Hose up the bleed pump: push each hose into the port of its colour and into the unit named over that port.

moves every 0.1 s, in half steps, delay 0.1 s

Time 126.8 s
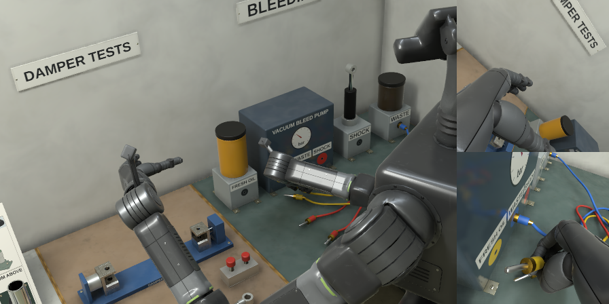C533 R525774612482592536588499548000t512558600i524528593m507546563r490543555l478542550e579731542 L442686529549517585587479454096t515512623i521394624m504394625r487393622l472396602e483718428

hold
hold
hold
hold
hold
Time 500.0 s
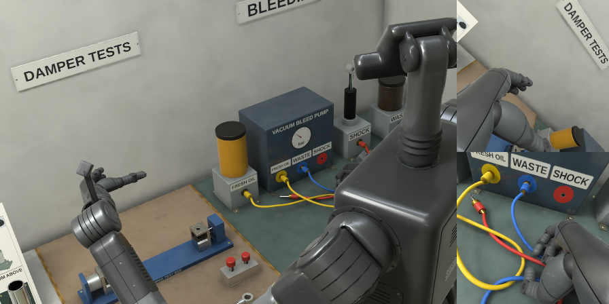C533 R562782609462591482456500590009t518529606i518564608m506544574r490540566l478539560e638686564 L423686517549517585587479454096t515512623i521394624m504394625r487393622l472396602e464719416

hold
hold
hold
Ri500501500
hold
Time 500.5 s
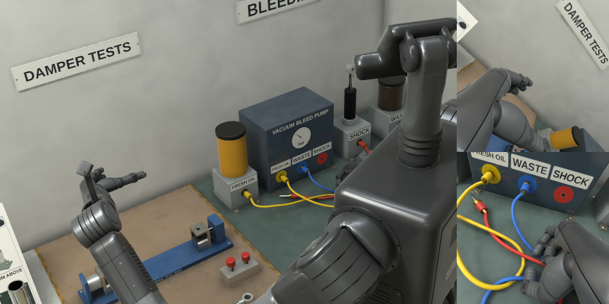C533 R562782609462591482456500590009t518530606i518564608m506544574r490540566l478539560e638686564 L423686517549517585587479454096t515512623i521394624m504394625r487393622l472396602e464719416

hold
Rt498500501
Ri499500501
hold
hold
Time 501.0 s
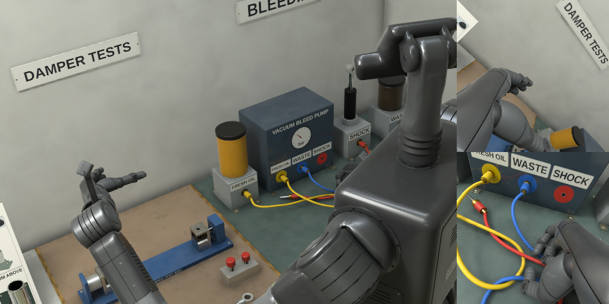C533 R562782609462591482456500590010t517529607i518564608m506544574r490540566l478539560e638686564 L423686517549517585587479454096t515512623i521394624m504394625r487393622l472396602e464719416

Rt498500500
hold
hold
hold
hold
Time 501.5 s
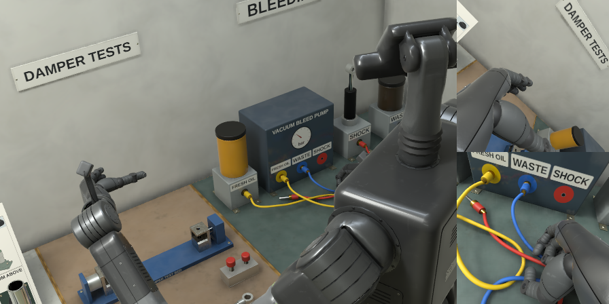C533 R562782609462591482456500590010t517529607i518564608m506544574r490540566l478539560e638686564 L423686517549517585587479454096t515512623i521394624m504394625r487393622l472396602e464719416

hold
hold
hold
hold
Rt498500499
